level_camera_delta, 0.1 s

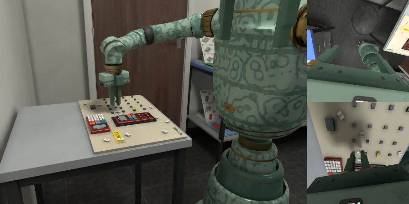R -146 319 919, 1 100 0, 78 -1 62, 17. L 151 22 394, 0 100 0, -38 0 93, 110. Base. Camera 372, 1 33 95, 100 -2 0

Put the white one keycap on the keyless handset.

R453503540500477501500 L500500500 B500500500
